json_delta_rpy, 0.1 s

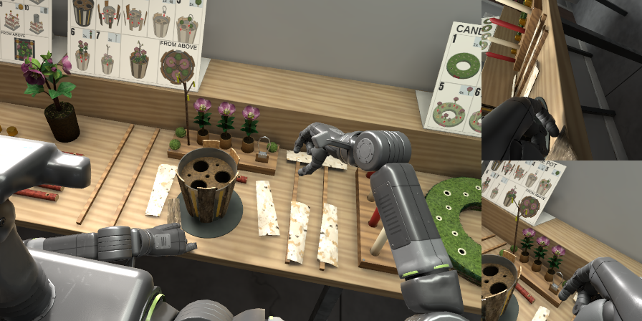R 436 -340 1177, 5 39 -92, 95 28 16, 26, tips 15 18 124, 15 76 125, 6 43 74, -10 40 66, -21 39 60. L 348 -66 864, 50 8 -86, -28 96 -7, 25, tips 16 -19 107, 17 -73 108, 6 -45 65, -10 -42 57, -22 -41 52. Base. Camera -176 -280 1796, 68 8 -73, 17 -98 6

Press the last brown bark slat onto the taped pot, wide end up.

{"left": {"position": {"x": -5.0, "y": -0.8, "z": -1.0}, "grip": 0.10}}
